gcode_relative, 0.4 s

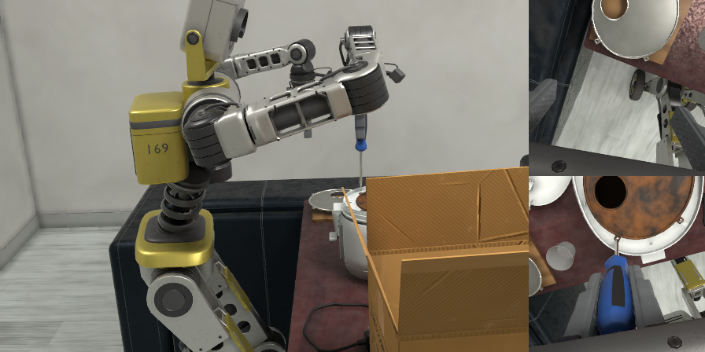R 379 35 322, -2 0 -100, -21 -98 0, 24. L 287 390 241, 0 0 -100, 0 -100 0, 110. Base. Camera 97 -1621 817, 3 94 -33, 100 -6 -7

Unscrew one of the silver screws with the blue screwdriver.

T1 G91 G1 X-1.0 Y2.3 Z-0.4 A-0.6 B-1.0 C-50.0 S0.0
